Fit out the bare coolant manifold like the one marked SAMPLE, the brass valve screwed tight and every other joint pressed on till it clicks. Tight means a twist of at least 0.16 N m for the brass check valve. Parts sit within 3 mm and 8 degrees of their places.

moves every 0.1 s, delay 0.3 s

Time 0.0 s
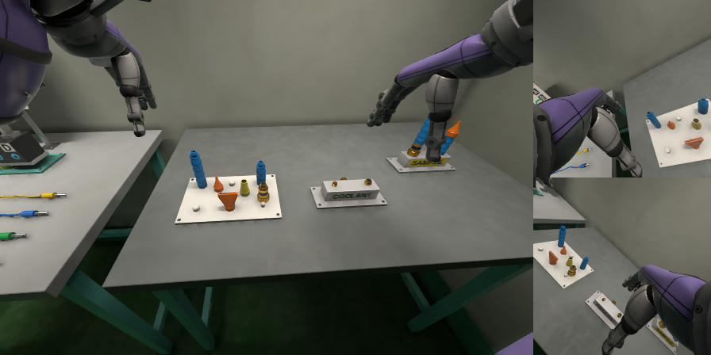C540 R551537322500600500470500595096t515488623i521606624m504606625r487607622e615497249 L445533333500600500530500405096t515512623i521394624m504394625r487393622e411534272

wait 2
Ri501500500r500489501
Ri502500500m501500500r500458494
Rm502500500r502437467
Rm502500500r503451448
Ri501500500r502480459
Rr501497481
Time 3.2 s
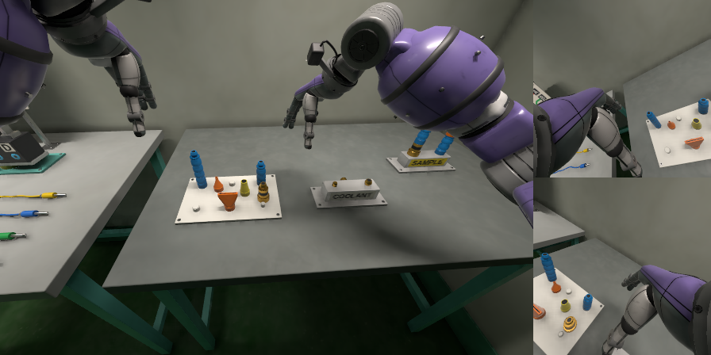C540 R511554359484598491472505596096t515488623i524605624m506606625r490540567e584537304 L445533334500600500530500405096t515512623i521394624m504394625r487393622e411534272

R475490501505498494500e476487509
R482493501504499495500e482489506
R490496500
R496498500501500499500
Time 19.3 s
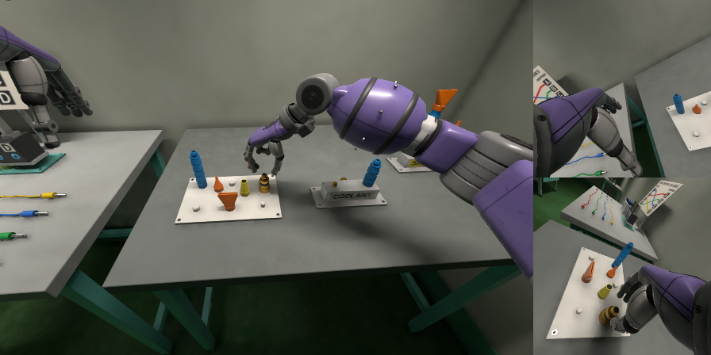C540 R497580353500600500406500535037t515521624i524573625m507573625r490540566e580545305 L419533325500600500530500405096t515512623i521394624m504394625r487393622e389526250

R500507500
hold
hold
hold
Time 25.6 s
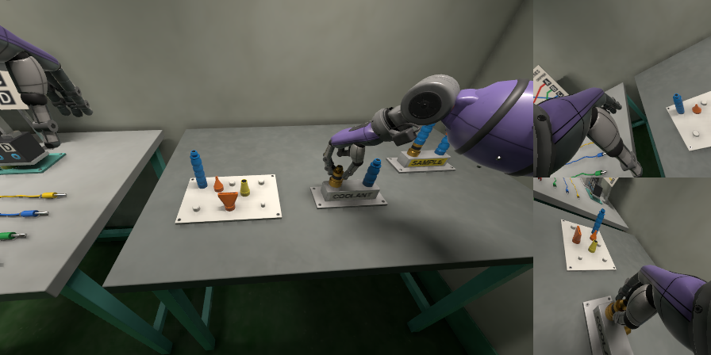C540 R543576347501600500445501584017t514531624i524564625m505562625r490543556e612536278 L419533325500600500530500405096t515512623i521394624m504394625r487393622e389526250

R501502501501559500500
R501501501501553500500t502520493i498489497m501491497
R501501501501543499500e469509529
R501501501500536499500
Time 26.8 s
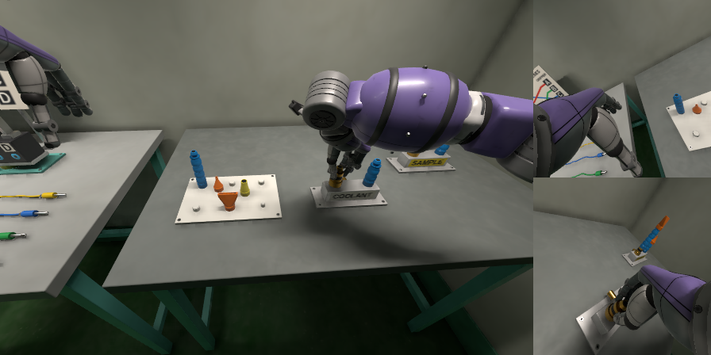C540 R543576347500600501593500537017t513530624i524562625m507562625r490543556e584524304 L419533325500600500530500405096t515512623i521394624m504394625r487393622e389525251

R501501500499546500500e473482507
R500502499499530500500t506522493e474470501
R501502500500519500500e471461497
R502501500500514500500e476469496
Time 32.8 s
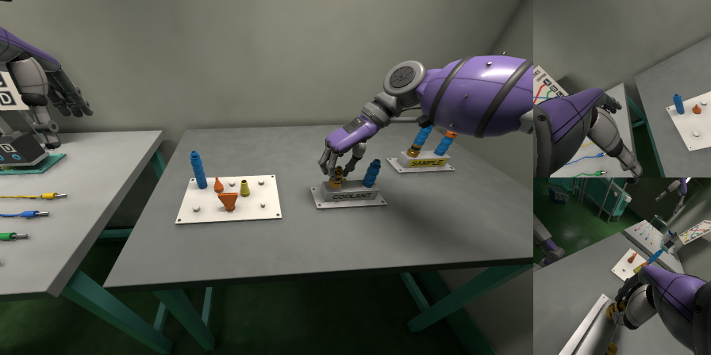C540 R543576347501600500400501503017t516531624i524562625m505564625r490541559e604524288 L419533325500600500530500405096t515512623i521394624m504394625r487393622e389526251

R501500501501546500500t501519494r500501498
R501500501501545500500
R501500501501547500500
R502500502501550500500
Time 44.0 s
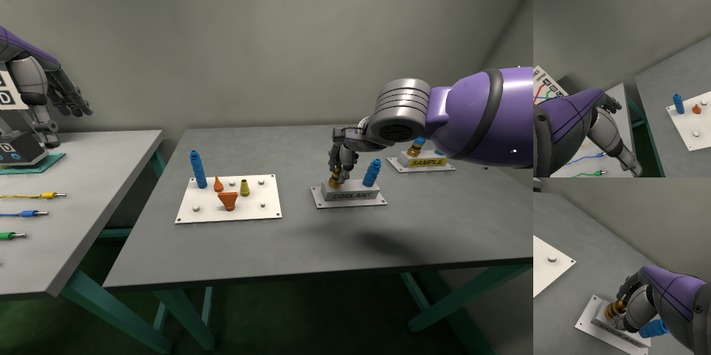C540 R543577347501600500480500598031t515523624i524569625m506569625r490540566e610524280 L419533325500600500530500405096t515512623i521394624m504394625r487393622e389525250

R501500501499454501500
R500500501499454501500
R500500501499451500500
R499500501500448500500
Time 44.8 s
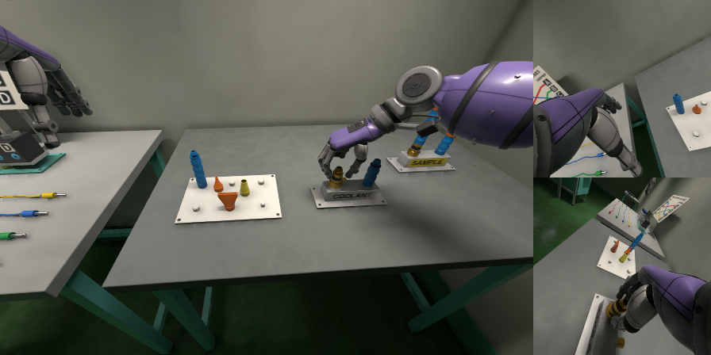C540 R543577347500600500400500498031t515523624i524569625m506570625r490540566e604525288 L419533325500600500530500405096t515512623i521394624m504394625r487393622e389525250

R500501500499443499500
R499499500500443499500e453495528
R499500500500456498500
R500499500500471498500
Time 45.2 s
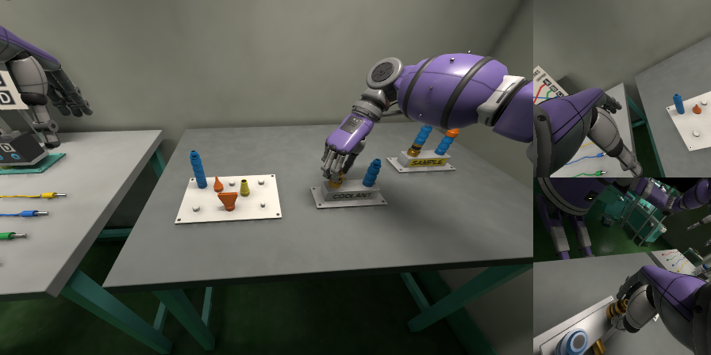C540 R543577347499600500431500427031t515523624i524569625m506570625r490540566e587525302 L419533325500600500530500405096t515512623i521394624m504394625r487393622e389525250

R501500500500485498500
hold
hold
Rt500501500m500499500
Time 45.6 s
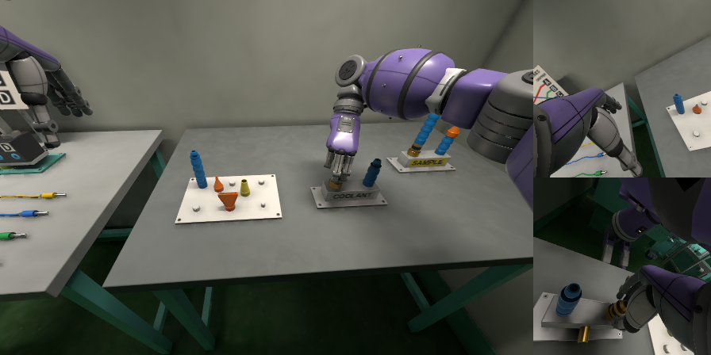C540 R543576347499600500471500404031t515523624i524569625m506570625r490540566e577524307 L419533325500600500530500405096t515512623i521394624m504394625r487393622e389525250

R500501500500501500500t500505500i499497500m500495500
R500501500500503500500
R501500500500505500500t500504500i500497500m500495500
R501500500500509500500t500504500i500497500m500498500e506496497
R500500500500514500500i500497500m500500499
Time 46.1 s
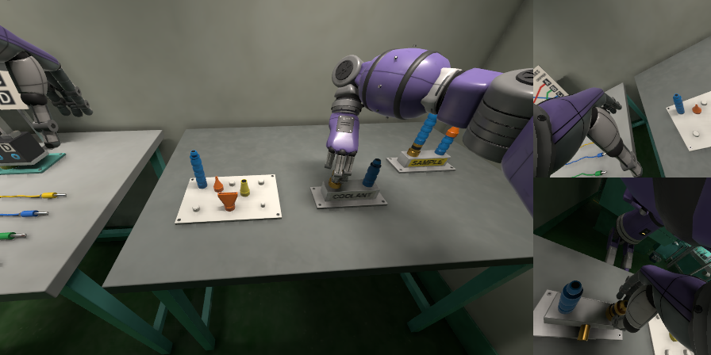C540 R543577347500600500471500404026t515526624i524568625m506567625r490540566e577524307 L419533325500600500530500405096t515512623i521394624m504394625r487393622e389525250

R500500500500524500500t501499500i500497500m500500499
R500500500500535500500i500497501
R501500500500546500500t501505499i500499500m500498500
R501500500501553500500t501514496i499496498m499494498r500500498e544500471
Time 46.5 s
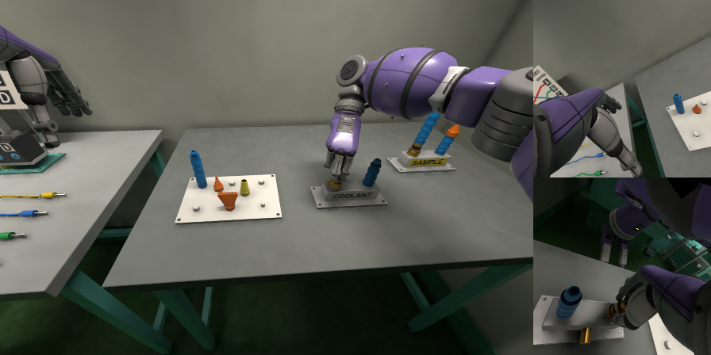C540 R543576347500600500457500410022t514528625i524564625m507566625r490540566e581523306 L419533325500600500530500405096t515512623i521394624m504394625r487393622e389525250

R500500501501557501500t502521494i498492497m499490497r500500497
R500499501501556502500t502519494i498491497m499488496r500500497
R500499501500544502500i498490497r500500497
R499499501500529501500r500500497
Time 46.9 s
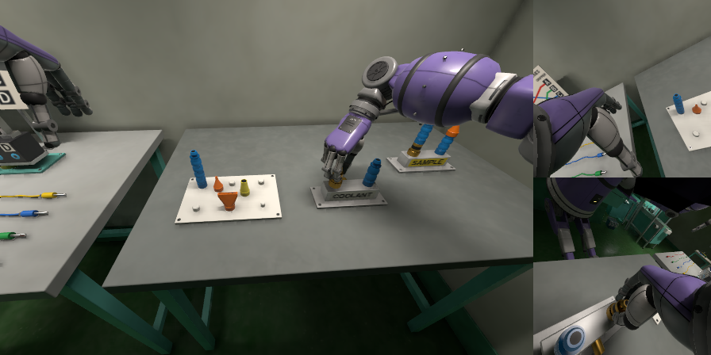C540 R543578347502600500406502465018t515532624i524564625m506566625r490540564e597525295 L419534325500600500530500405096t515512623i521394624m504394625r487393622e389526250

R499499501501520501500r500500497e511498487 Le500500501
R500499501501519500500r500501497
R500499502501519500500
R500499502501518500500t500519494r500501497
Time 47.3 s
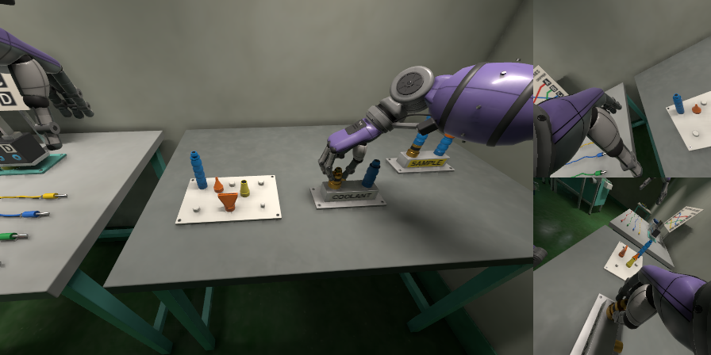C540 R543577347500600499401500513017t516532624i523564625m506565625r490541560e606525286 L419534325500600500530500405096t515512623i521394624m504394625r487393622e389525250

R501499502501526500500
R501500502500536500500
R501500502500543500500i499491497r500501499
R501500502501545500500
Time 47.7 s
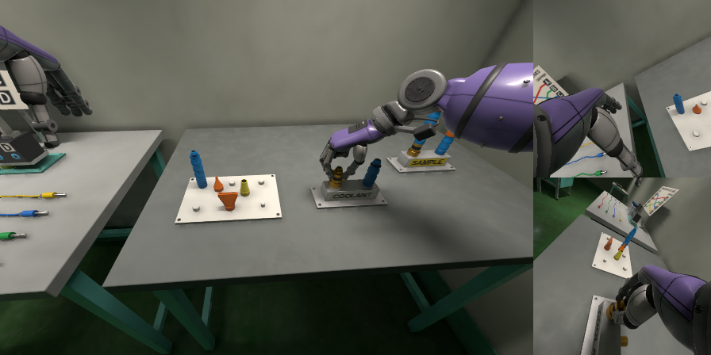C540 R543577347500600500409501542017t516532624i523564625m505565625r490542557e610525281 L419533325500600500530500405096t515512623i521394624m504394625r487393622e389525250

R501500502501546499500
R501500502501549499500
R501500502501551500500
R502500502501555500500
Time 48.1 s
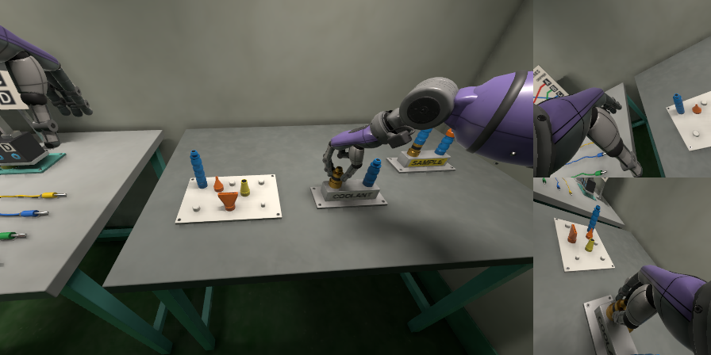C540 R543577347500600499450501587017t516532624i524564625m506565625r490543556e612526278 L419533325500600500530500405096t515512623i521394624m504394625r487393622e389525250

R502500502501558499500t499519493e471485534
R502500502500558499500
R503499502500558499500e457482537
R503499502500560498500
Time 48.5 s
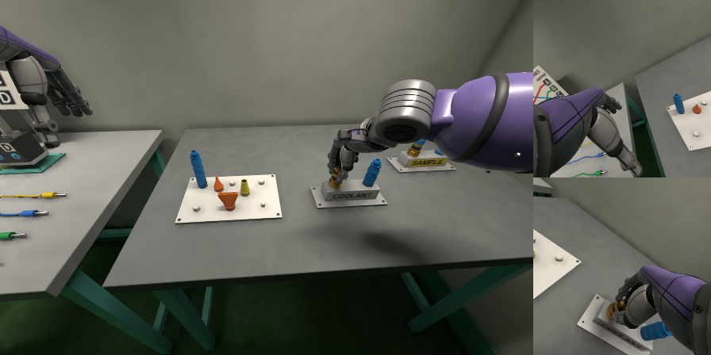C540 R542577347499600500523501597017t516531624i524563625m506564625r490543556e605522287 L419533325500600500530500405096t515512623i521394624m504394625r487393622e389525250

R503500501500559498500e454487530
R503500500499560498500t500521493i498494498m500492496e455484524
R503499499499558499500e458482518
R502499499499553499500e465487513
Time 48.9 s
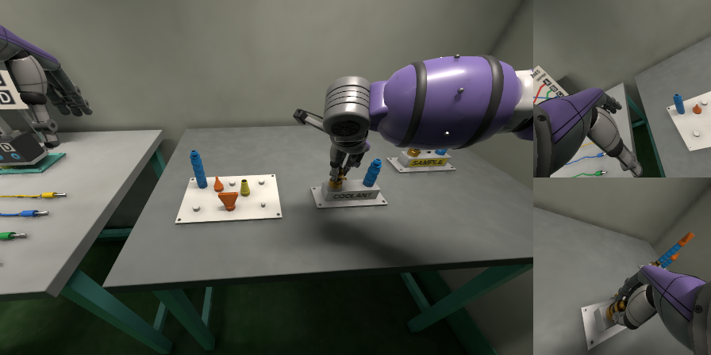C540 R542577347499600500587501549017t514530624i524562624m505563625r490543556e587517301 L419533325500600500530500405096t515512623i521394624m504394625r487393622e389525250

R502499499499542499500e473491509
R502499499499527499500
R502499498499513499500
hold
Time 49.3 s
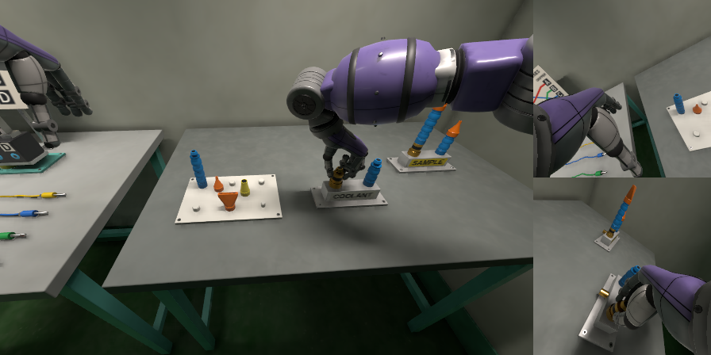C540 R543577347499600501598501479018t514530624i523562624m506564625r490543556e573511306 L419533325500600500530500405096t515512623i521394624m504394625r487393622e389525250

hold
R500500499500500500500
hold
hold
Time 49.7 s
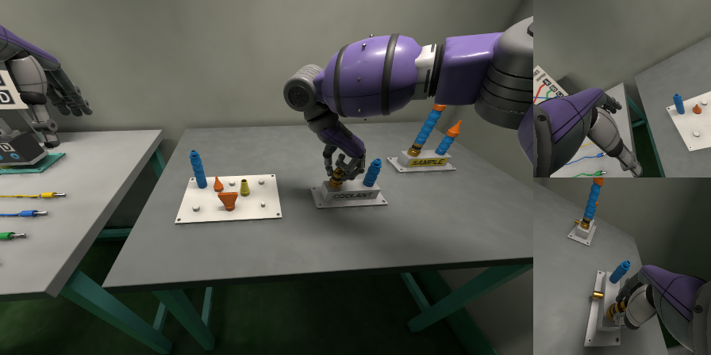C540 R543577348500600501595501468018t513530624i523562624m506564625r490543556e571511307 L419533325500600500530500405096t515512623i521394624m504394625r487393622e389525250

hold
R500500500500500500500
hold
Rt503520493m500490495
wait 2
R501499499499498500500t501510497i500497499m500495498
R502499498499495499500t500499500i500499500m500499500
R502499498499487499500i500501500m500501500
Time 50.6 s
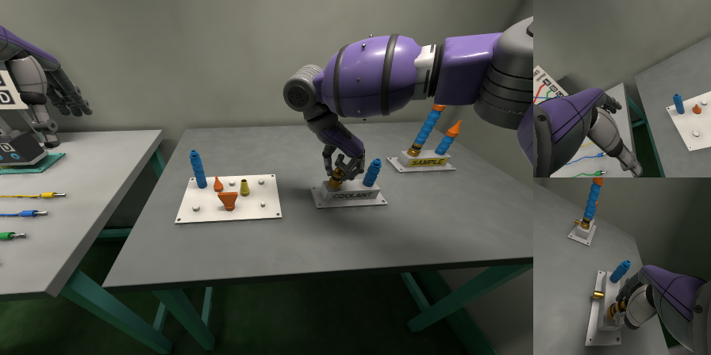C540 R542577348499600501595501468017t513531624i523563625m505565625r490543556e571511307 L419533325500600500530500405096t515512623i521394624m504394625r487393622e389525250

R502499499499478499500t499499500i500502500m500502500
R501500499499464500500t499500500i500503500m500503500
R501500499500452500500t499499499i500503500m500503500e526492486
R501500499500444500500t499499499
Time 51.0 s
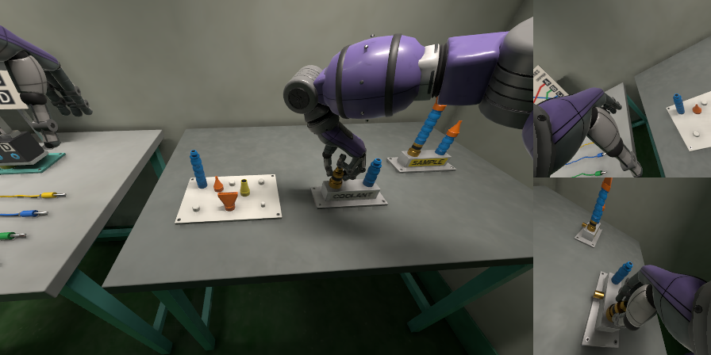C540 R543577347500600500600500490023t514527625i524564625m505566625r490543556e573511306 L419533325500600500530500405096t515512623i521394624m504394625r487393622e389525250

R500499499500443500500e540507479
R499500499500443500500e546522476
R500500500500443500500t499501500
R500500500500443500500t500499500i500501500m500501500r500499503e547528466
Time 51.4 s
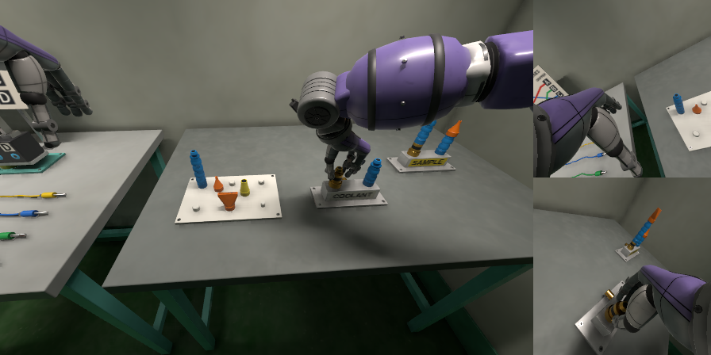C540 R543577347500600500579500562027t513525624i524567625m505569625r490543556e586510300 L419533325500600500530500405096t515512623i521394624m504394625r487393622e389525250

R500499500500443501500t501499500i500502500r500499505
R501499500500443501500t502499501i500502501r500499505
R501499500501444501500m501500501r500499505
R500500500501446501500i500501500r500499505
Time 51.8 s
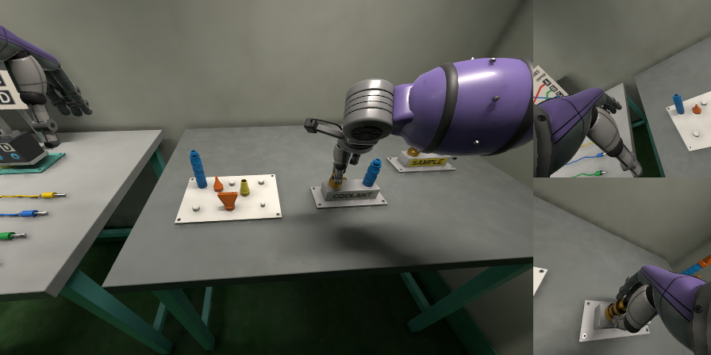C540 R543577347501600499521501598029t513525624i524568625m505569625r490542559e604521287 L419533325500600500530500405096t515512623i521394624m504394625r487393622e389525250

R500500500501451501500r500499504
R500499501500453501500
R500499501500453501500
R500499501500454501500e492495511 Le500500501
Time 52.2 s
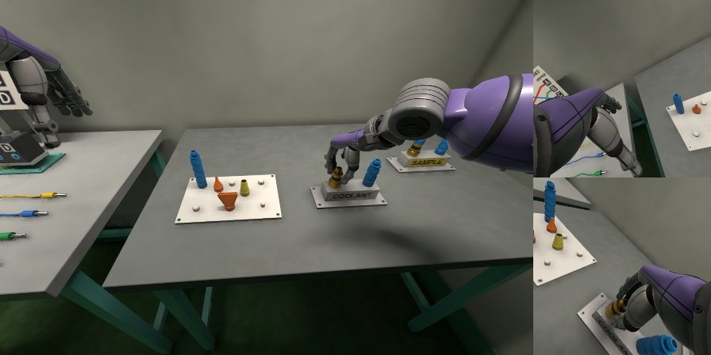C540 R543577347501600499449501586030t515524625i524569625m506569626r490540565e612526278 L419533325500600500530500405096t515512623i521394624m504394625r487393622e389525250

R500500501500452501500
R500499501500450500500m500501500
R499500500500447500500
R499500500500444500500e466497536
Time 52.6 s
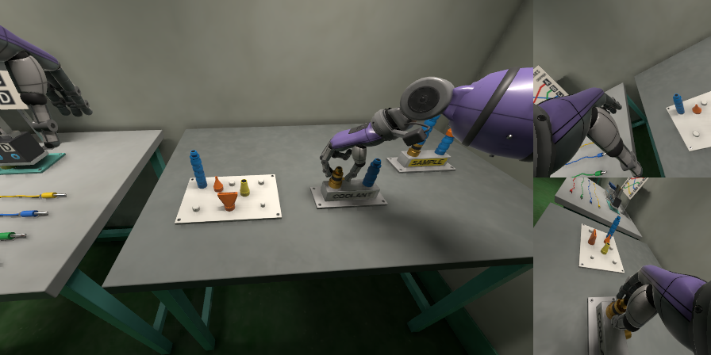C540 R543577347501600500407501537030t515524625i524569625m506569626r490540566e609524282 L419533325500600500530500405096t515512623i521394624m504394625r487393622e389525250

R499500500500443500500
R500500500500444500500e457496536
R500500500499444500500
R500500500500446499500e455493528
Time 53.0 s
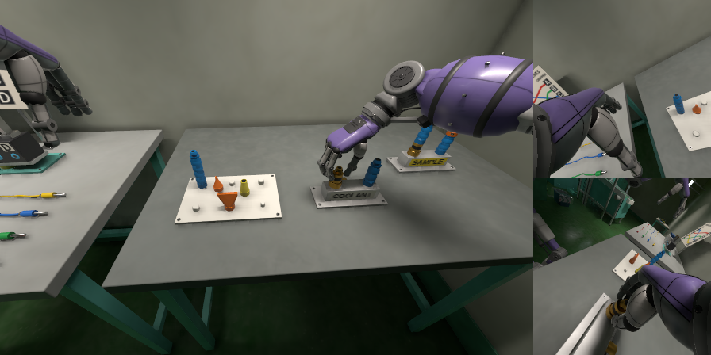C540 R543577347500600501408500462030t515524625i524569625m506570626r490540566e597524295 L419533325500600500530500405096t515512623i521394624m504394625r487393622e389525250

R499500500500457498500
R500499500500472498500
R501500500500486499500
hold
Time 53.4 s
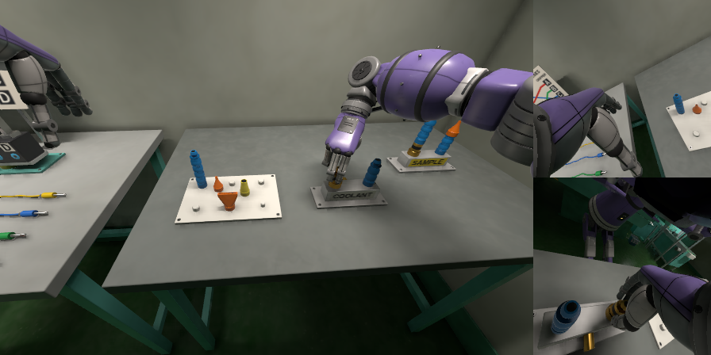C540 R543577347499600500456500410030t515524625i524569625m506570626r490540566e580522306 L419533325500600500530500405096t515512623i521394624m504394625r487393622e389525250

hold
hold
R500500500500501499500t500504500i500499501m500497500
Rt500506500i500496501m500494500
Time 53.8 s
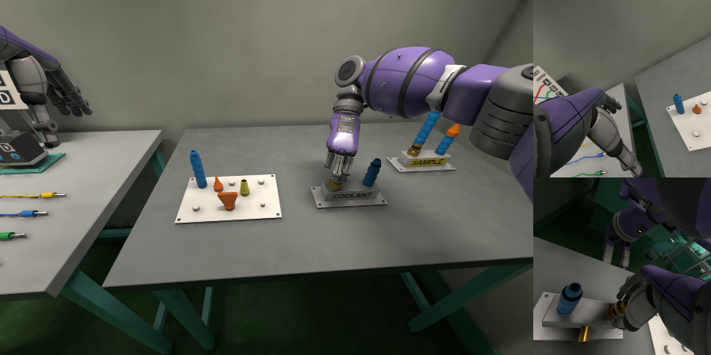C540 R543577347500600500467500406030t515524625i524569625m506570626r490540566e577522307 L419533325500600500530500405096t515512623i521394624m504394625r487393622e389525250

R500500500500503500500t500506500i500495500m500494500
R500500500500505500500t500505500i500493500m500494500
R500500500500509500500t500500499i500494499m500499499
R500500500500514500500t500503499i500499500m500497499
R500501500500524500500t501511497i499497498m500494497r500500499
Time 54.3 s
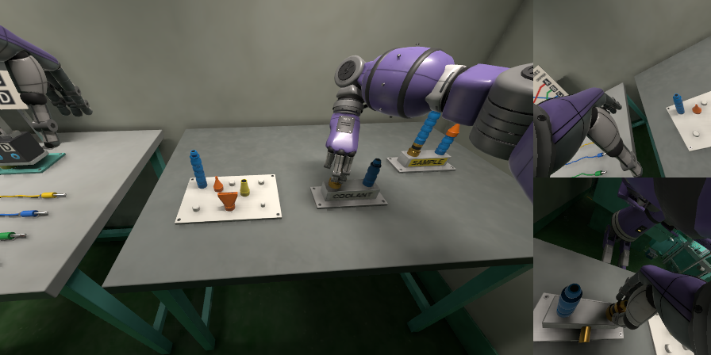C540 R543577347500600500464500407021t515529625i524565626m507566626r490540566e578522307 L419533325500600500530500405096t515512623i521394624m504394625r487393622e389525250

R501500500500534500500t502519495i499493498m499490497r500500497e528499486
R501500500501545500500i499493498
R501500500501553500500t503517495i499492498m499490497r500500497e543499469
R501500500500556501500t503519494i498491497m500489495r500500497
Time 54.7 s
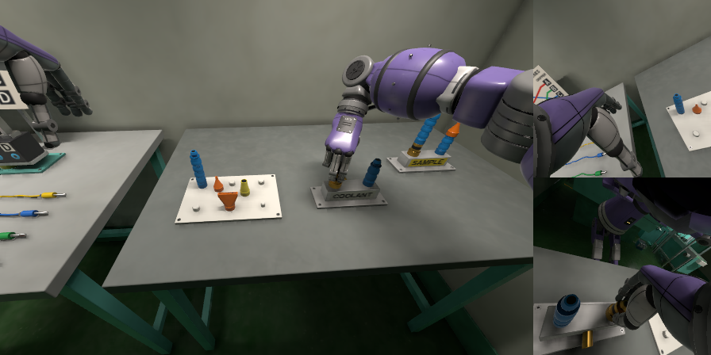C540 R543577347501600500442500419019t514530624i524563625m507565626r490540565e585523303 L419533325500600500530500405096t515512623i521394624m504394625r487393622e389525250

R501500501500557501500t503521493i498490497m500488495
R501500501501557501500i498489497r500500497e536502462
R501500501501554501500
R500500501501551501500i498489496r500501497
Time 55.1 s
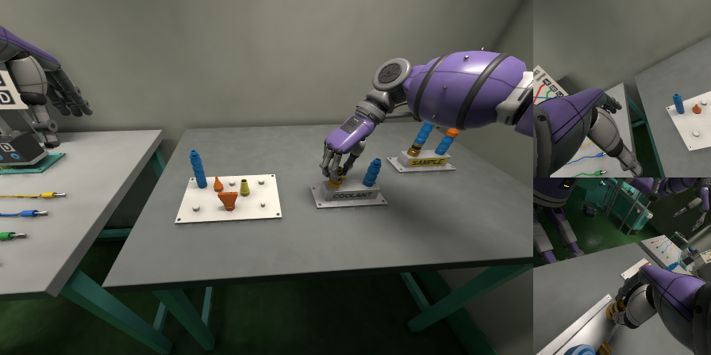C540 R543577347501600499402501479018t515531624i524563625m506565626r490540561e602523290 L419533325500600500530500405096t515512623i521394624m504394625r487393622e389525250

R500500501501548500500
R501500501501546500500
R501500501501546500500t502522492r500501499
R501500501501547500500
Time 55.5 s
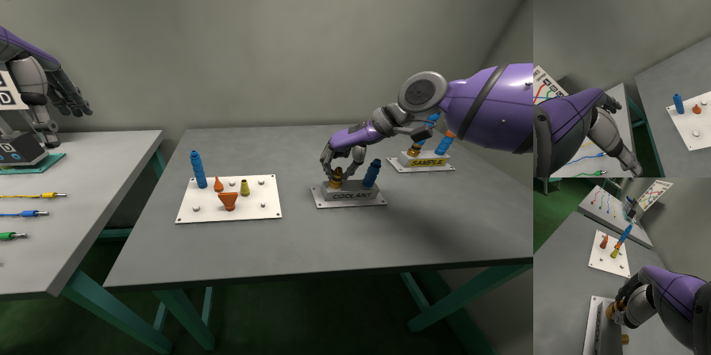C540 R543577347501600499414501551018t515531624i524563625m507564626r490541558e611525279 L419533325500600500530500405096t515512623i521394624m504394625r487393622e389525250

R501500501500549500500e493500512
R501500501500552501500r500501499
R501500502501555500500
R501500502501557500500e467486536
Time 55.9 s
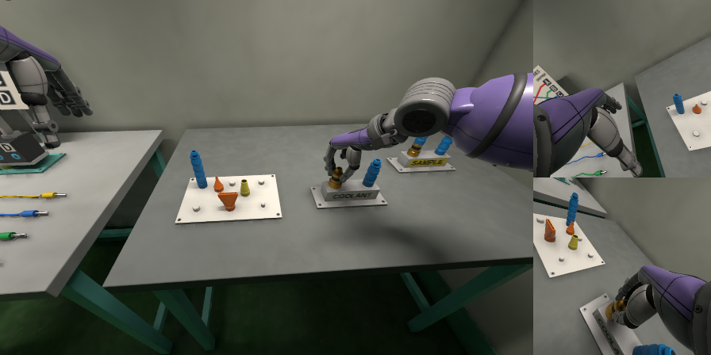C540 R543577347501600500463501593018t516531624i524564625m507564626r490542556e611525279 L419533325500600500530500405096t515512623i521394624m504394625r487393622e389525250

R501500502500557500500
R501500501500557500500e456482536
R502500501500557499500
R502500501500558499500e455486528
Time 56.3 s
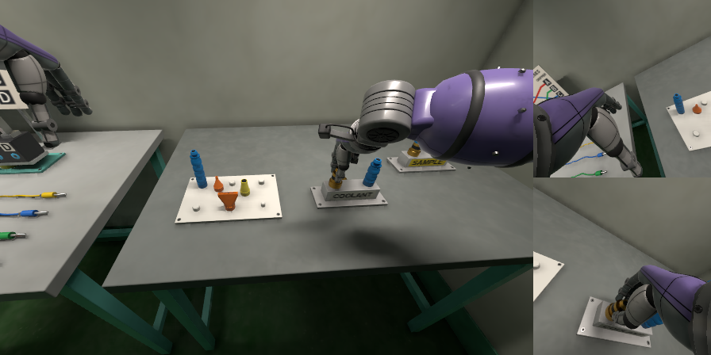C540 R543577347499600500548501588018t516530625i524563625m507563625r490543555e600521292 L419533325500600500530500405096t515512623i521394624m504394625r487393622e389525250

R501500500499557499500e457485522
R501500500499556499500e459483517
R502500500499547499500e468489512
R502500500500536500500e478491507
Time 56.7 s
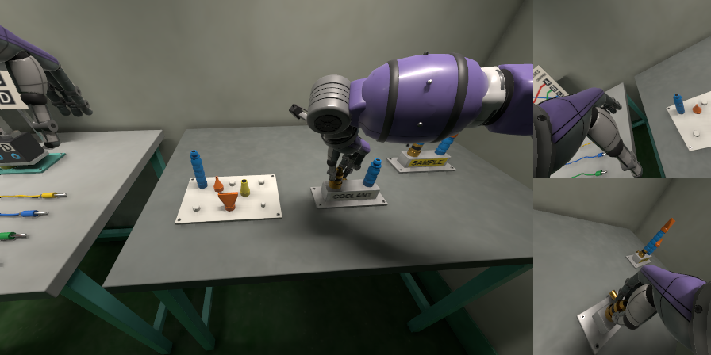C540 R543577347499600501593500536018t515529625i524562625m506563625r490543555e582515304 L419533325500600500530500405096t515512623i521394624m504394625r487393622e389525250

R502500500500522500500
hold
Rt502523492i499492497m499491496
hold
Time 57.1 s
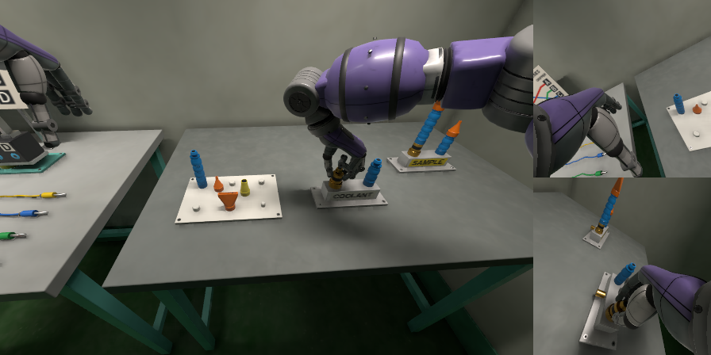C540 R543577347500600501597500477018t515529624i524562625m506563625r490543555e572511307 L419533325500600500530500405096t515512623i521394624m504394625r487393622e389525250

R500500500500500500500
hold
hold
hold
R500500500500500500500
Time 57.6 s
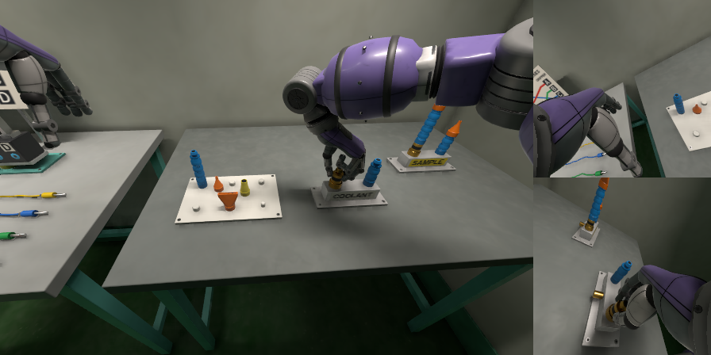C540 R543577347501600501596499474018t514530624i524562625m506563625r490543555e572511307 L419533325500600500530500405096t515512623i521394624m504394625r487393622e389525250

hold
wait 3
R502500500499498501500t501513497i499495499m500494498
R502500500499495501500t500501500i500499500m500499500
R502500499499488500500t500499500i500501500m500501500
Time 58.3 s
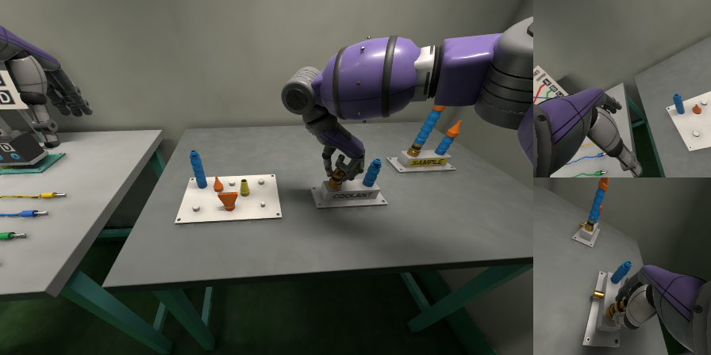C540 R542577347501600501596499474018t514530624i524562625m506564626r490543555e571511307 L419533325500600500530500405096t515512623i521394624m504394625r487393622e389525250

R501500499500478500500t500499500i500502500m500502500
R501500500500463500500t499500499i500503500m500503500
R501500500500449500500t499499499i500503500m500503500e529495485
R500500499499443500500t500497499i500504500m500505500r500499503
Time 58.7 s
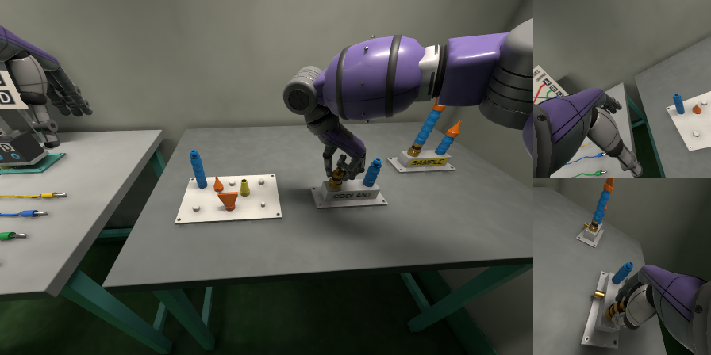C540 R543577347500600500599500485021t515527625i524563625m506564626r490543555e574511306 L419533325500600500530500405096t515512623i521394624m504394625r487393622e389525250

R499500499499442500500r500498506e544511477
R500500499500442500500i500503501m501502500r500497507e550524472
R500500500500442501500i500502500r500499506
R500500500500442501500r500500504
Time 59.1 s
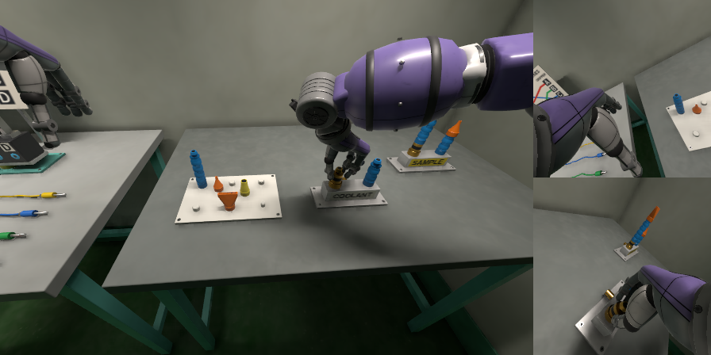C540 R543577347500600500585500552029t515524624i524567625m506569626r490542557e588511299 L419533325500600500530500405096t515512623i521394624m504394625r487393622e389525250

R500499500500442501500t500500501r500500503
R500500500500442500500
R500500500501446501500
R500500500500450501500
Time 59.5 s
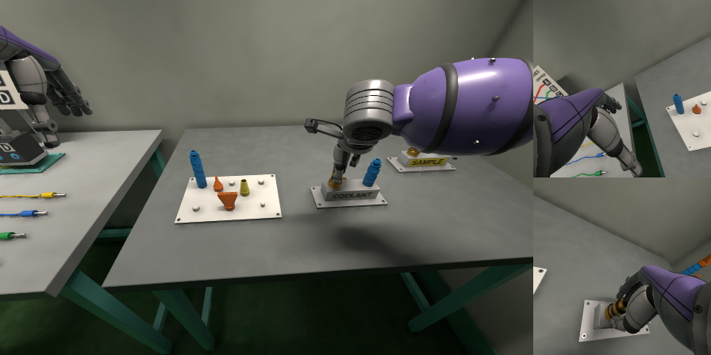C540 R543577347501600499509501600032t515523624i524570625m507570626r490540565e606521285 L419533325500600500530500405096t515512623i521394624m504394625r487393622e389525250

R501499500500453501500
R500499501500454501500
R500499501500455502500
R500499501500453501500
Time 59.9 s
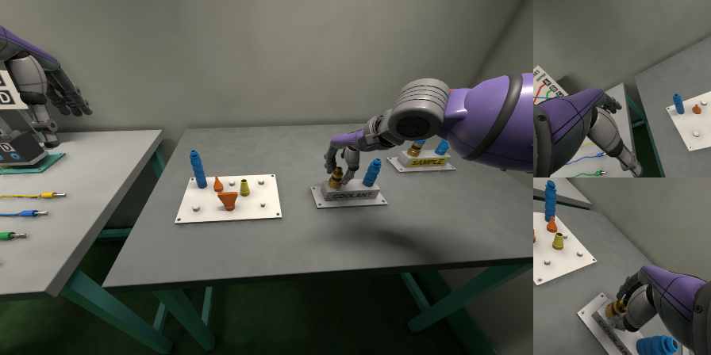C540 R543577347502600499448501585031t515523625i524570625m507570626r490540566e612525277 L419533325500600500530500405096t515512623i521394624m504394625r487393622e389525250

R500500501500449500500
R500500501500446500500
R499500501499442501500
R499500500499442500500
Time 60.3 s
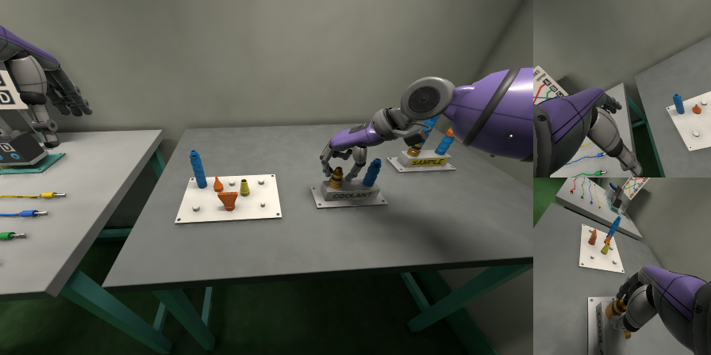C540 R543577347501600500407501536031t515523625i524570625m507570626r490540566e608525283 L419533325500600500530500405096t515512623i521394624m504394625r487393622e389525250

R499500500500442500500e456497538
R499500500500442499500
R500500500500453499500e460494526
R500500500499468499500
